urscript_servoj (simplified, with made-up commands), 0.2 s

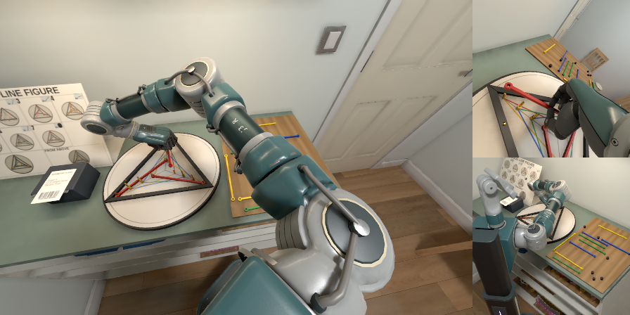R joints 98 16 -117 65 94 -113 163, 582 -162 64, -3 -11 -99, -48 -87 11, 0, tips 18 36 106, 19 53 108, 7 43 66, -9 40 58, -20 38 54. Torso joints 624. Base. Head -45 51. Camera 108 -56 519, 44 -44 -78, -71 -71 0
servoj([1.7123, 0.2788, -2.0343, 1.1360, 1.6457, -1.9706, 2.8423])
rq_move(255)
set_thumb([0.018, 0.036, 0.106])
set_index([0.019, 0.053, 0.108])
set_middle([0.007, 0.043, 0.066])
set_ring([-0.009, 0.040, 0.058])
set_little([-0.020, 0.038, 0.054])
set_torso([0.624])
set_base([0.000, 0.000, 0.0000])
set_head([-0.7844, 0.8917])

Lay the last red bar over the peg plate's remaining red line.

servoj([1.7175, 0.2564, -2.1031, 1.1249, 1.6879, -1.9152, 2.8422])
rq_move(254)
set_thumb([0.020, 0.054, 0.095])
set_index([0.023, 0.036, 0.097])
set_middle([0.007, 0.043, 0.067])
set_head([-0.7820, 0.8911])
